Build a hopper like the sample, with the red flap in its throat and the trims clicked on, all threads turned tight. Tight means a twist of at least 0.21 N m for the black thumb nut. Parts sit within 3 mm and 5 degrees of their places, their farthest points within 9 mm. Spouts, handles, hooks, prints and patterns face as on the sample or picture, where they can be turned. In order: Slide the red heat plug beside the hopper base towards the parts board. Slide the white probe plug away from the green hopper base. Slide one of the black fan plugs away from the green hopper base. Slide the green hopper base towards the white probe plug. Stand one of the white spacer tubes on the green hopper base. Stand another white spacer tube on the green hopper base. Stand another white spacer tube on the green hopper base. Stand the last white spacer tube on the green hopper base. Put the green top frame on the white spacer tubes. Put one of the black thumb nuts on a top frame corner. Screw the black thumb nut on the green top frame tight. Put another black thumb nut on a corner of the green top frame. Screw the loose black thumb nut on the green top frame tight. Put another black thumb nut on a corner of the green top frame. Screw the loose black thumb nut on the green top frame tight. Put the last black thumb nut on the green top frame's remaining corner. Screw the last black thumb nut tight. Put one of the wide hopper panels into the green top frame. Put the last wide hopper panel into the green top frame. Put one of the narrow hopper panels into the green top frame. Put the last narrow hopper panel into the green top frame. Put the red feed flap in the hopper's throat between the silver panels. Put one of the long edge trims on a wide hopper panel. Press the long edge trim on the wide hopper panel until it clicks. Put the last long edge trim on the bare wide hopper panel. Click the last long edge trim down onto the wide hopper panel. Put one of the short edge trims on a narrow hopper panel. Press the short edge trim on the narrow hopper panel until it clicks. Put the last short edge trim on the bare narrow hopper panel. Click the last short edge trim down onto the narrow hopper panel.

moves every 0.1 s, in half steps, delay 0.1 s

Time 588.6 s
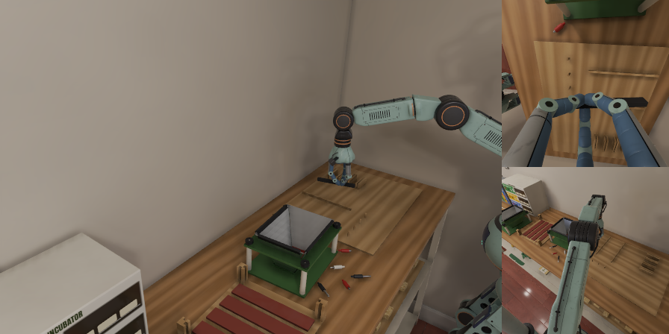C527 R589684585507600494457508590005t500492645i506502646m485507646e668609570

B500518500
B500523500
B500528500
B500531500
B500534499
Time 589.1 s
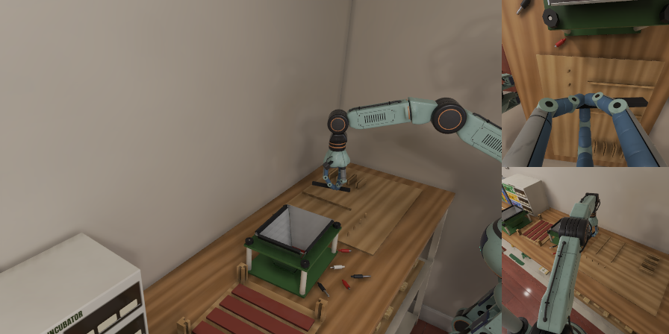C527 R581684574507600494457508590005t500492645i506502646m485507646e660609559

B500535499
B500535500
B500535500
B500534500
B500533500
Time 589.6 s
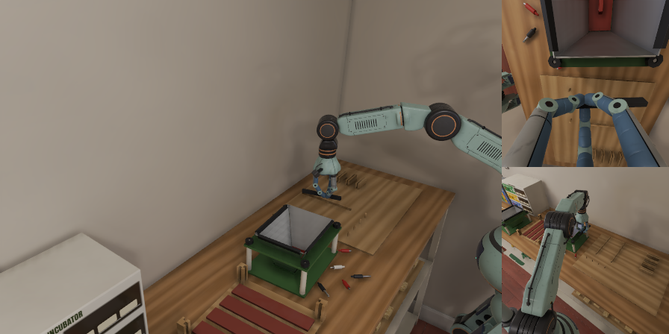C527 R569684559507600494457508590005t500492645i506502646m485507646e648609544

B500530500
B500526500
B500522500
B500518500
B500513500
